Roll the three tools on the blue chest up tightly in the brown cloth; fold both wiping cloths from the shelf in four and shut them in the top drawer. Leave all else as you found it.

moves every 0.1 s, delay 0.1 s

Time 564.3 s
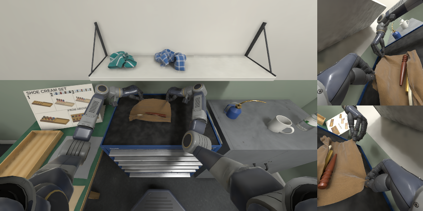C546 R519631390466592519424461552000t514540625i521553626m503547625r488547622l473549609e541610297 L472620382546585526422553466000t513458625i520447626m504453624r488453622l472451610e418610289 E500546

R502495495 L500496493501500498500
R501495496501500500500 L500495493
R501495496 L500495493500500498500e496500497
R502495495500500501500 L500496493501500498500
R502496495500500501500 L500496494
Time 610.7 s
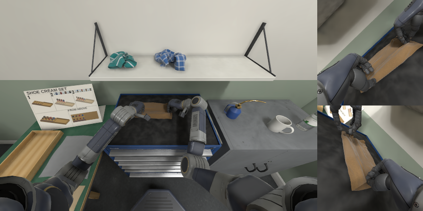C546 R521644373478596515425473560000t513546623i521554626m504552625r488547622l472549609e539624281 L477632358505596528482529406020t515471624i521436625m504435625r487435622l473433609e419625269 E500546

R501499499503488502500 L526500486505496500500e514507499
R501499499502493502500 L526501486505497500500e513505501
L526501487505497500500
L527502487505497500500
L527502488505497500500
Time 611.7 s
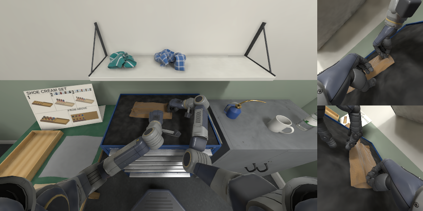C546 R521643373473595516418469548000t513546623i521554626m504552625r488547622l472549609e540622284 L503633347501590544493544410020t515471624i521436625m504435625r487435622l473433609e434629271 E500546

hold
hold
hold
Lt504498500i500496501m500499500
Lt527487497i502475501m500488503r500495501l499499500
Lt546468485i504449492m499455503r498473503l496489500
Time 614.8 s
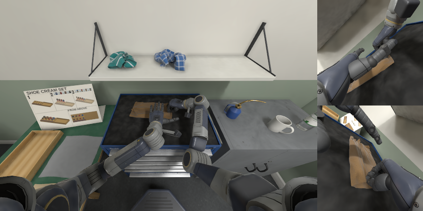C546 R521643373473595516418469548000t513546623i521554626m504552625r488547622l472549609e541622284 L503633348501590544493544410089t617456553i527356597m504347602r483357600l460377585e434629271 E500546

L500500499t505516491r500498497
Lt503517491
Lt501515495
Lt497517512i499505506m500502503r500497497
Lt481525542i498514514m500513511r501502502l501501502
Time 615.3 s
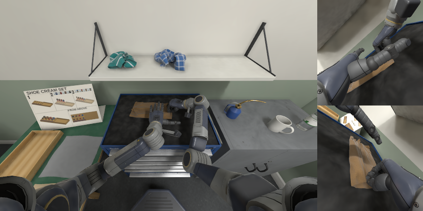C546 R521643373473595516418469548000t513546623i521554626m504552625r488547622l472549609e541622284 L503634348501590544493544410096t623480542i527356597m504347602r483358601l460377585e434629271 E500546

Lt455529562i496529523m500526518r502511510l504504506
Lt427524562i496530520m500536517r504525517l508511512
Lt412511542i497520512m499529512r504527515l509512512
Li498512506m499520506l508513511
Lm500510502r501509503
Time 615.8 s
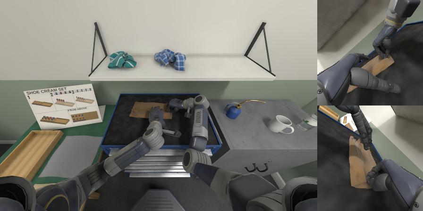C546 R521643373473595516418469548000t513546623i521554626m504552625r488547622l472549609e541622284 L503634348501590544493544410096t536515621i522389622m504386624r487385620l468388597e434629271 E500546

Lt488498501r500506501l503505504
L499499500500501500500t496494501i500509502m500506500r500508501l502505503
L495498503500507502500t498486501i500515501m500513500r500514500l501510505e489497500
L490498506500512504500t499486501i500514500m500513500r500512500
L488498507499514505500t500489501i500511500m500512500r500511500l500506503
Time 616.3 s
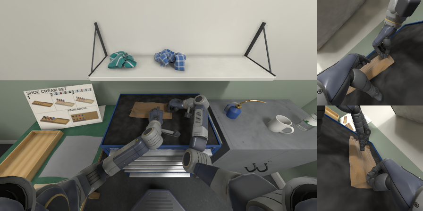C546 R521643373473595516418469548000t513546623i521554626m504552625r488547622l472549609e541622284 L501633349502590544486543411086t515505624i521406626m504401625r488401622l472401605e429629270 E500546

L489497508499515505500m500512500r500512500l500507503
L490497509500515505500i500506500m500511500r500512500l500511503
L491498508500515504500t500499498i500505500m500505500r500505500
L491499508499515504500t500494499i500504500m500503500r500503500e474482511
L492499509499515505500t500498500e473477515
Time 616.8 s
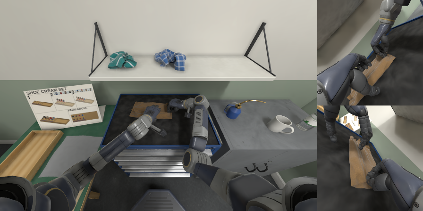C546 R521644373473595516418469548000t513546623i521554626m504552625r488547622l472549609e541622284 L496632354506591541457540419064t515495625i521416625m504416625r488416622l472415609e417622273 E500546

L492499509500515505500t500486499i500509499m500506499e475475516
L493499509500515504500t500497500i500501500m500501500
L494499510500514505500t500487499i500506500m500503500
L496499510500514506500t500503500i500496501m500498501
L497499509501514506500i500497500
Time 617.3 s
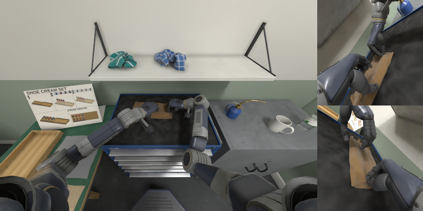C546 R521643373473595516418469548000t513546623i521554626m504552625r488547622l472549609e541622284 L492632360508592539432534435047t515483624i521422625m504420625r488417622l472415609e405607282 E500546

L496500509502514506500
L496501509502514507500
L496501510502513507500
L497501511502513507500
L497502510502514507500
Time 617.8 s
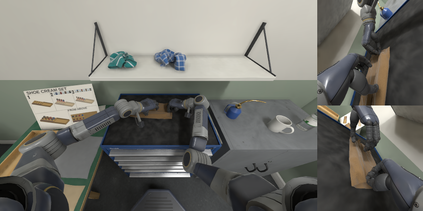C546 R521643373473595516418469548000t513546623i521554626m504552625r488547622l472549609e541622284 L489633366506591540414525456055t515488624i521418625m504418626r488417622l472415609e400590291 E500546

L497502511502514506500e503480513
L498502511502514507500e507487512
L499503511503514507500e510496511
L499503511503514507500
L499503511502514507500
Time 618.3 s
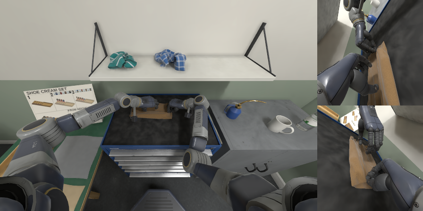C546 R521643373473595516418469548000t513546623i521554626m504552625r488547622l472549609e541622284 L488635373505590543403514482055t515488624i521418625m504418626r488417622l472415609e404584297 E500546

L500503510502513506500
L501502505501508504500
L500500501
L500499499
hold
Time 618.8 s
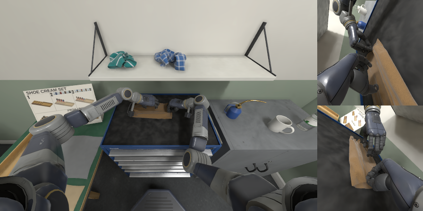C546 R521643373473595516418469548000t513546623i521554626m504552625r488547622l472549609e541622284 L487636377505590544400506498055t515488624i521418625m504418626r488417622l472415609e407585299 E500546

hold
hold
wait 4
R502498498
R503498497t503508497i500492497m501499499r500503500l500503501
R503497497t502496500i500501499m500506500r499510501l499509501
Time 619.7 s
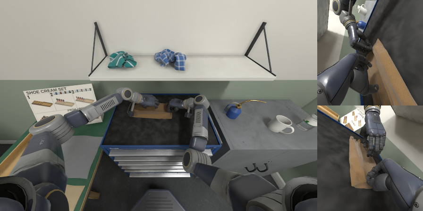C546 R522643373473595516418469548000t513546623i521554626m504552625r488547622l472549609e541622284 L487636377505590544400506497055t515488624i521418625m504418626r488417622l472415609e408585299 E500546

R503496497t502485501i500510500m500508500r500514500l499514501
R504495497t502483501i499511500m500508500r500510500l500514500
R504493497t501486501i500510500m500508501r501508499l501508499
R503483497500505500500t500494501i500503500r500505500l501505499
R502476496500511500500m500503500
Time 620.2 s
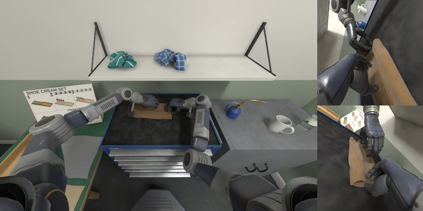C546 R524640372473595516419469549019t515529624i521565626m504562625r488562621l472565609e541623283 L487636377505590544400506497055t515488624i521418625m504418626r488417622l472415609e407585299 E500546

R501483494501514500500
R500493494502515500500t500501500
R500499493502515501500
R500500492502514501500
R500499491502514500500e495508477
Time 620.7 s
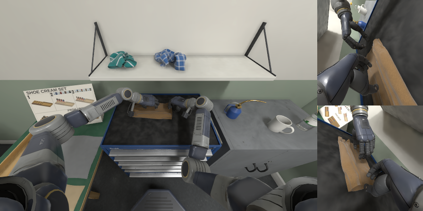C546 R524634369478594525435467568020t515529625i521564626m504564625r487564622l472567609e539628272 L487636377505590544400506497055t515488624i521418625m504418626r488417622l472415609e408585299 E500546

R499499490502514500500
R499499489502514501500
R500499488502514501500
R500499486502514501500
R499500485502514500500
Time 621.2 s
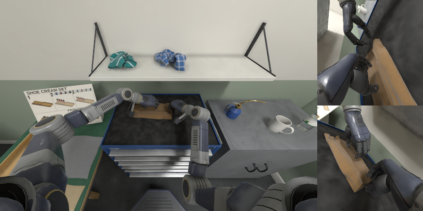C546 R524634364485593534456463582020t515529625i521564626m504564625r487564622l472567609e540634258 L487636377505590544400506497055t515488624i521418625m504418626r488417622l472415609e408585300 E500546

R499500485502514500500
R498499484502514501500
R498499483502515501500
R499500482502515501500
R499500481502514501500
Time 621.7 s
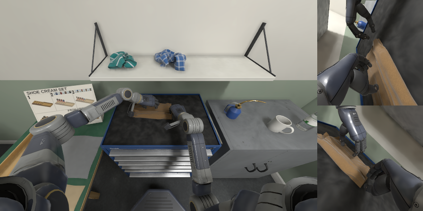C546 R523634356495591540481459589020t515529625i521564626m504564625r487564622l472567609e546637245 L487636377505590544400506497055t515488624i521418625m504418626r488417622l472415609e408585300 E500546

R498500480502514500500
R498500479502514500500
R498499480502513501500
R499499487501509501500
hold
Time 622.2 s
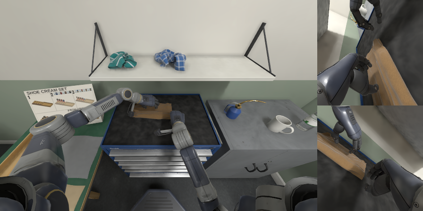C546 R523634346504590544504456589020t515529625i521564626m504564625r487564622l472567609e554637239 L487636377505590544400506497055t515488624i521418625m504418626r488417622l472415609e408585300 E500546

hold
hold
Ri500501500
Rt515506499i501513501m500506502r500501500
Rt539523491i503541497m499529505r499514503l499504500
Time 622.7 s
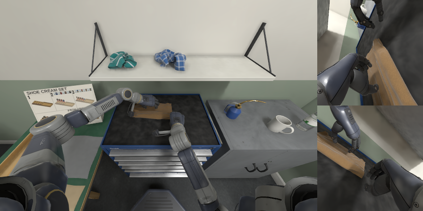C546 R523634346505590544506456590020t515530625i521565626m504564625r487564622l472567609e553637239 L487636377505590544400506497055t515488624i521418625m504418626r488417622l472415609e408585300 E500546

Rt549541476i504562484m500560498r498537501l494518499
Rt535554462i504558476m500572483r496564487l490537491
Rt504556455i503537477m501558473r497559479l489544482
Rt489537470i502518485m501531478l493534481
Rt491516486i501509492l498517487
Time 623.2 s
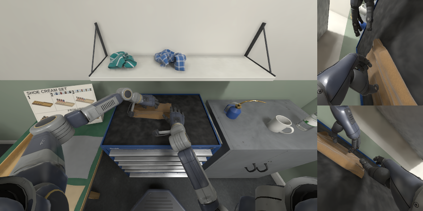C546 R523634346505590544506456590033t567594581i526637603m504646610r483632609l461609598e553637239 L487636377505590544400506497055t515488624i521418625m504418626r488417622l472415609e408585300 E500546

Rt493505498i500504495m500504495r499509491l500508493
Rt515490503i500502498l501503498
Rt528482498l500503496
Rt529482494
Rt526481490
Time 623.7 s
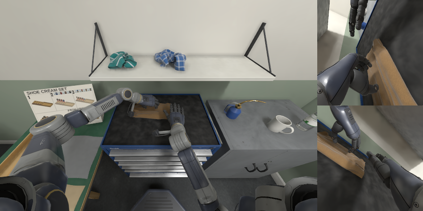C546 R523634346505590544506456590043t577591575i527644597m504653602r482644598l461621587e553637239 L487636377505590544400506497055t515488624i521418625m504418626r488417622l472415609e408585300 E500546

Rt521481490i500500499
Rt517482492i500501499
Rt514482493i500500499
Rt513480492
Rt512479491i500499501
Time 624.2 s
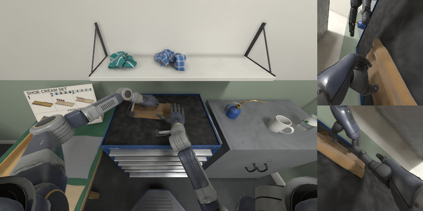C546 R523634346505590544506456590069t607564561i527644596m504653602r482645598l460623585e553637239 L487636377505590544400506497055t515488624i521418625m504418626r488417622l472415609e408585300 E500546

Rt510478491
Rt508477490
Rt506477489
Rt505477489
R500501499t503477489
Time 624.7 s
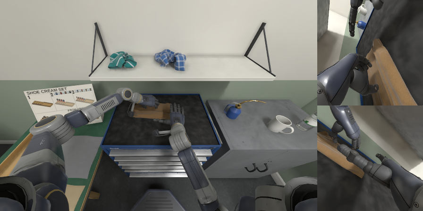C546 R523634346505590544506456590096t621530546i527643597m504653602r482645598l460623585e553637239 L487636377505590544400506497055t515488624i521418625m504418626r488417622l472415609e408585300 E500546

R497506498t501476488 L500500499
R494512498t499480490 L500501500499500500500
R492515498 L501501500498500500500
R491515498 L501501500498500500500
R490514498 L501501500498500500500
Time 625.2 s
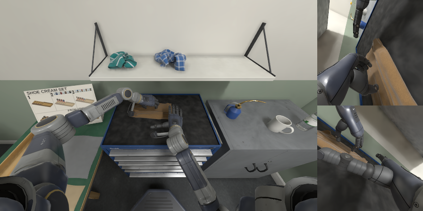C546 R520639345505590544506456590096t622502533i527643597m504653602r482645598l460623585e555637238 L487637377505591542400507497055t515488624i521418625m504418626r488417622l472415609e409586300 E500546

R489514499 L500501500498500500500
R489513499 L500501500498500500500
R488512499 L500501500
R487511499 L501501500498500500500
R487510500 L501501500
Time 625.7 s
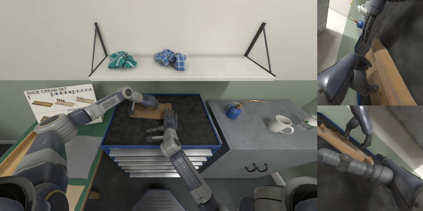C546 R513647345505590544506456590096t622502533i527643597m504653602r482645598l460623585e555637239 L487638378505592538400507497055t515488624i521418625m504418626r488417622l472415609e410586301 E500546

R487510502 L501501500499501501500
R486509504 L500501500498501501500
R486507505 L500501500498500500500
R487506505 L501501500498500500500
R492504502 L501500499499500500500
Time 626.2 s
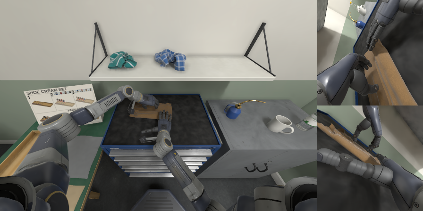C546 R505652348505590544506456590096t622502533i527643597m504653602r482645598l460623585e549637242 L487639378505594535400506498055t515488624i521418625m504418626r488417622l472415609e412586302 E500546

hold
R501499499
hold
L500500499
hold
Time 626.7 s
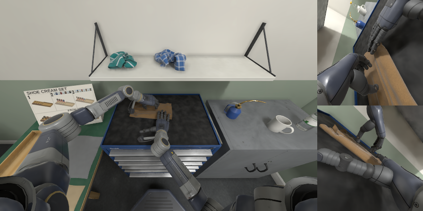C546 R504653348505590544506456590096t622502533i527643597m504653602r482645598l460623585e549637242 L487639379505594534400506498055t515488624i521418625m504418626r488417622l472415609e412586303 E500546

R500501499 L501500499499500500500
R500502499 L501502499498500500500
R501504499 L501504499497500500500
R501504500 L500505499497500500500
R501504500 L500504499497500500500
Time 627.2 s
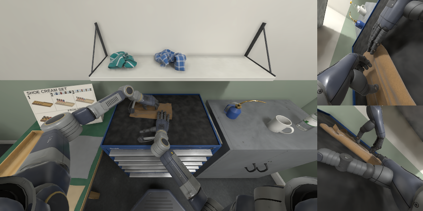C546 R504654348505590544506456590096t622502533i527643597m504653602r482645598l460623585e549637242 L488641379505595531400506497055t515488624i521418625m504418626r488417622l472415609e414587303 E500546

R501504499 L501504500497500501500
R501504499 L501504500497500501500
R500504500 L500504499497500500500
L501503499497500500500
R501501499
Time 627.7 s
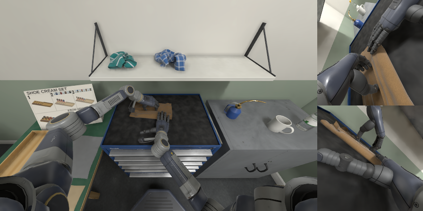C546 R504657349505590544506456589096t622502533i527644596m504653601r482645597l460623585e549637242 L487644379504597525400505497055t515488624i521418625m504418626r488417622l472415609e417587305 E500546

L500499499
hold
hold
R500501499 L500497499501500500500
L501494498502500500500e496495500
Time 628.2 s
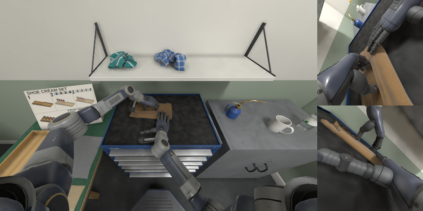C546 R504657349505590544506456589096t622502533i527644596m504654601r482645597l460623585e550637242 L487643379504597525400505497055t515488624i521418625m504418626r488417622l472415609e417587305 E500546

R500501499 L501493498503500500500
L500493499503500500500
R501502499 L500495498502500500500
L501495498502500500500
L501494498502500500500
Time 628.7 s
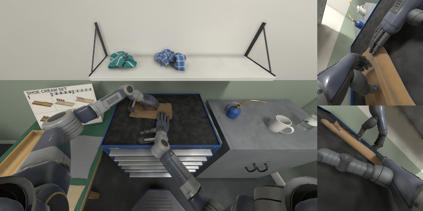C546 R504657349505589545506455589096t622502533i527645595m504654601r482645597l460623585e550637242 L487640378504596529400505497055t515488624i521418625m504418626r488417622l472415609e414585304 E500546

L501494497502500500500
L500495496
L500495494
L500497494
L501499494499500500500
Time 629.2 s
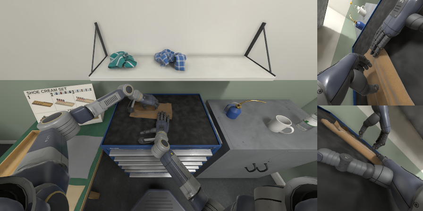C546 R504657349505589545506455589096t622502533i527645595m504654601r482645597l460623585e550637242 L487638376504595531400505497055t515488624i521418625m504418626r488417622l472415609e412584303 E500546

L501501495498500500500
L501502496497500500500
L501503498
L501503499498500500500
L501504499497500500500
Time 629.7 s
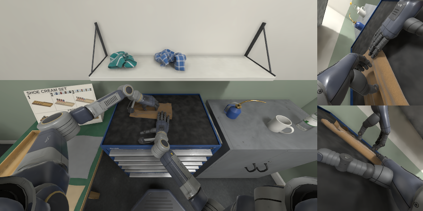C546 R504657349505589545506455589096t622502533i527645595m504654601r482645597l460623585e550637242 L487639375504596527400505497055t515488624i521418625m504418626r488417622l472415609e412585303 E500546

L501505499
L500505499498500500500
L500505499497501500500
L501506500
L501506499498500501500
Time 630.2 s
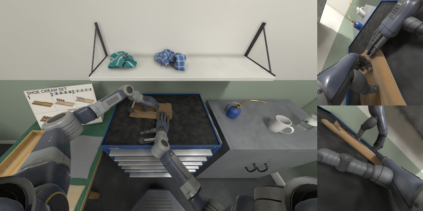C546 R504657349505589545506455589096t622502533i527645595m504654601r482646597l460623585e550637242 L488642375505597522400506498055t515488624i520418625m504418626r488417622l472415609e415586304 E500546

L500504498
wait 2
Li501500500
L501500499
hold
Li502499501
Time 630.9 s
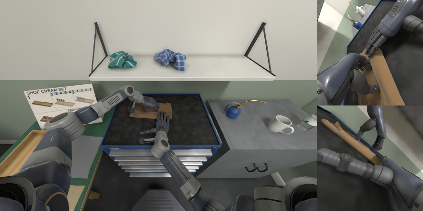C546 R504657349505589545505455589096t622502533i527645595m504654601r482646597l460623585e550637242 L487643375504598521400505497055t515489624i521418625m504418626r488417622l472415609e415586304 E500546

R501501501
R501501502 L500498499
R501501503 Li501500500
R501502503 L501498500
R501502503 L501498500i500501499
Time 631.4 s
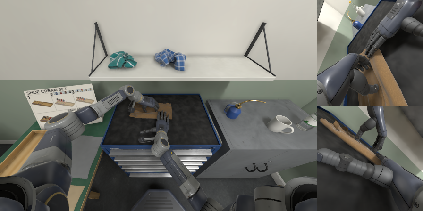C546 R504657350505589545505455589096t622502533i527645595m504654601r482646596l460623585e549637242 L487643375504598521400505497056t515489624i522417626m504418626r488417622l472415609e416586304 E500546

R501501502 L501498501
R502501502
R502502503 L501499500
R501502503 L501499501i499499500
R501501503i499497503 L501500501
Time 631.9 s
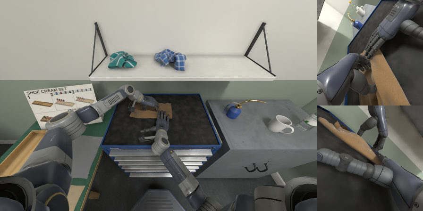C546 R504657352505589545505455589096t622502533i527646594m504653601r482646596l460623585e548637243 L487643376504598521400505497055t515489624i522418625m504418626r488417622l472415609e416586305 E500546

R501501503
R501502502i500498502 L500499500
R501502502 L500499501
R501501503
R501501503 L501500500
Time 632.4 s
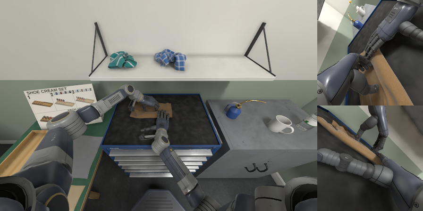C546 R504658354505589545505455589096t622502533i527645594m504653602r482646596l460623585e546637244 L487643377504598521400505497056t515489624i521417625m504418626r488417622l472415609e417586305 E500546

R501501502 L500499501
R501501501 L500499500
hold
hold
hold
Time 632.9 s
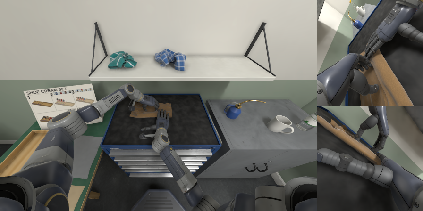C546 R504658355505590544506455589096t622502532i527645594m504653602r482646596l460623585e546636244 L487643377504598521400505497056t515489624i521417625m504418626r488417622l472415609e417586305 E500546

hold
R501501501 L501500499500499500500
R501501502 L501500500500497500500e500497501
R502501502 L501500500500496500500
R502501503 L500499500500496500500
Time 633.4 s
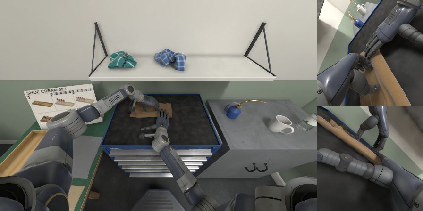C546 R504658356505589544506455589096t622502532i527645594m504653602r482646596l460623585e545636245 L488643378503598521400505494056t515489624i521417625m504418626r488417622l472415609e417585305 E500546

R501501503 L500500499500497500500
R501501502 L501499499500497500500
R501501502 L501499499500497500500
R501502503 L501499499500497500500
R502502503 L501500499500497500500
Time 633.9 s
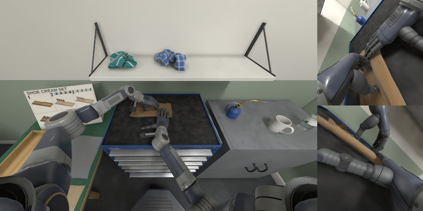C546 R504658358505589544505455589096t622502532i527645594m504653602r482646596l460623585e544636246 L487643378502598521401505487056t515489624i521417625m504418626r488417622l472415609e416585305 E500546

R502501503 L501500500501497500500
R501501503e493499501 L501499500500498500500
R501502503 L501499500500499500500
R501502502
R502502502 L500500500
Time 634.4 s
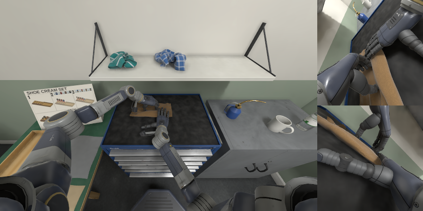C546 R505659359505590544505455589096t622502532i527645595m504653602r482645597l460623585e542636246 L488643378502598521401505484056t515489624i521417625m504418626r488417622l472415609e415585305 E500546

R501500502 L500500501
R501500502
hold
R501500500 L501499499
hold
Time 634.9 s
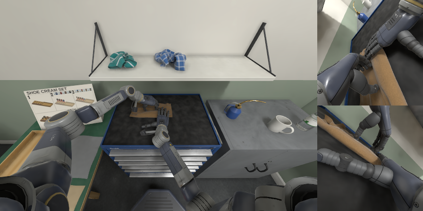C546 R505659361505590544506456589096t622502532i527644595m504653602r482645597l460623585e541636247 L487643379502598521401505484056t515489624i521417625m504418626r488417622l472415609e416585305 E500546

hold
hold
hold
L501499499
L502499499
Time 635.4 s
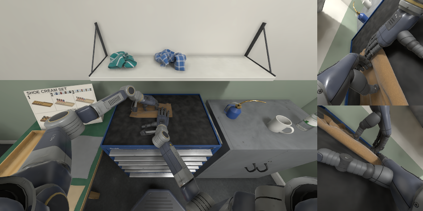C546 R505659361505590544506456589096t622501532i527644595m504653602r482645597l460623585e541636247 L487643379502598521401505484056t515489624i521417625m504418626r488417622l472415609e416585305 E500546

hold
hold
hold
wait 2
R501496499
R501492499
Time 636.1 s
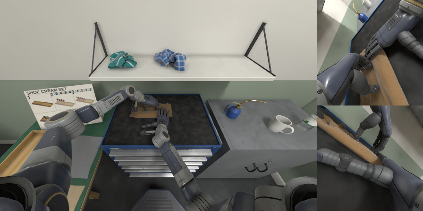C546 R505658360505590544506456590096t622501532i527644596m504653602r482645597l460623585e541636247 L488643379502598521401505484056t515489624i521417625m504418626r488417622l472415609e416585305 E500546

R500491498500499500500
R500493497500498501500t500499499
R502495496500497501500
R503496495500497501500
R504497494500497501500
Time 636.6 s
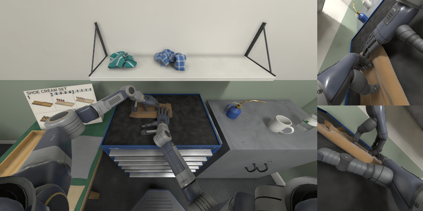C546 R505655359502590544503456590096t623503533i527644596m504653602r482645597l460623585e543636246 L488643379502598521401505484056t515489624i521417625m504418626r488417622l472415609e416585305 E500546

R504498493500497501500
R504498493500497501500
R504498493501497501500
R504498493501497501500
R504499493500497500500
